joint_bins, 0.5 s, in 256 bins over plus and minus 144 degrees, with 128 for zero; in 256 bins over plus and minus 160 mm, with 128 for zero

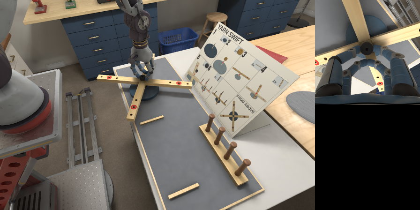R joints -20 40 120 0 19 -114, 593 156 96, 0 0 -100, -69 73 0, 24, tips 18 -21 146, 18 19 146, -18 4 141, -18 -6 141. Torso joints 591. Base. Camera 448 -479 608, 20 63 -75, 94 -35 -4

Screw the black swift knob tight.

130 128 128 129 128 181 19 128 122 133 128 134 135 128 136 137 128 121 137 128 128 128 128
